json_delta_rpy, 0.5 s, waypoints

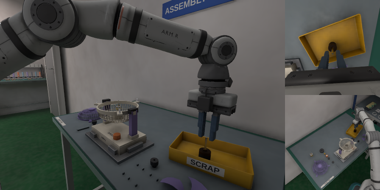R 508 -550 91, 0 1 -100, -26 -97 -1, 20. Base. Camera 98 -593 275, 83 53 -19, 54 -84 1

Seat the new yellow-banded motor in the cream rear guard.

{"arm": {"position": {"x": 30.7, "y": 70.8, "z": 39.4}, "rotation": {"roll": -0.5, "pitch": 0.1, "yaw": 0.4}}, "base": {"forward": -0.9, "left": 0.0, "turn_left": 0.0}}
